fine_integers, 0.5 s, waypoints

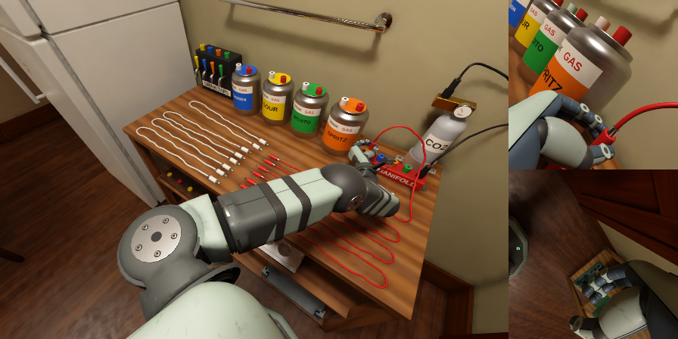R 108 -430 253, -48 69 -53, -21 -68 -70, 26, tips 13 20 104, 20 58 105, 5 59 105, -8 34 56. L 732 223 89, 100 0 -4, 0 -100 6, 10, tips 11 -23 105, 19 -45 104, 7 -46 105, -8 -36 47. Base. Head 52 50. Camera 102 59 582, 40 50 -77, 78 -62 0
10791,-43040,25255,-22158,-135,6938,2579,1275,2010,10435,1992,5837,10525,515,5861,10547,-836,3376,5570,73244,22318,8908,22380,736,21404,1011,1099,-2313,10457,1872,-4537,10445,738,-4630,10506,-831,-3598,4677,0,0,0,8999,8725

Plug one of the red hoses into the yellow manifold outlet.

10789,-43046,25252,-22160,-135,6936,2594,1252,2000,10444,2012,5815,10546,513,5879,10553,-842,3374,5542,73335,22452,8559,22624,1107,20781,0,1511,-4810,9552,1720,-3614,10040,472,-3528,9941,-829,-3601,4670,-7,6,-1,8996,8726
